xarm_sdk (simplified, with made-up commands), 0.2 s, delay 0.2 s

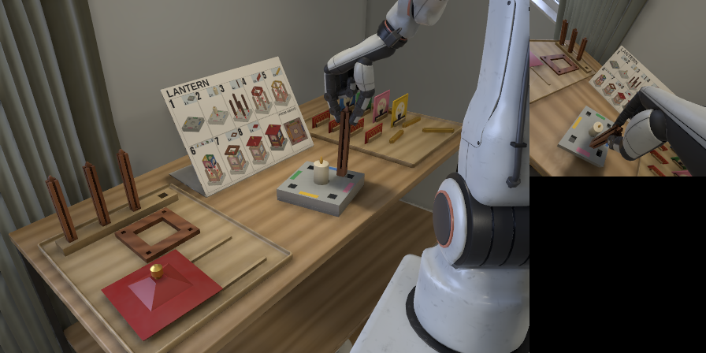R 415 -348 216, 3 1 -100, 100 0 3, 4, tips 21 47 176, 23 81 178, 9 64 89, -14 60 80, -31 59 72. Base. Camera 38 517 585, 51 -71 -49, -83 -56 -6
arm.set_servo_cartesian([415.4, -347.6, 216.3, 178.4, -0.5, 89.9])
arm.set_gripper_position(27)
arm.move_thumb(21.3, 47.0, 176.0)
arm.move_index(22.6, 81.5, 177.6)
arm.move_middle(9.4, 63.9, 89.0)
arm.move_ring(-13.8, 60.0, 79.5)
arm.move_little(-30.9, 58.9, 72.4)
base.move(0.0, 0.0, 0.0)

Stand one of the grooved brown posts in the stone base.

arm.set_servo_cartesian([415.5, -389.1, 205.0, 179.2, -0.1, 91.0])
arm.set_gripper_position(0)
arm.move_thumb(24.3, 70.9, 168.0)
arm.move_index(26.6, 58.9, 168.8)
arm.move_middle(9.3, 63.8, 88.8)
arm.move_ring(-14.0, 60.3, 79.1)
arm.move_little(-30.4, 58.9, 72.4)
base.move(0.2, 0.0, 0.0)
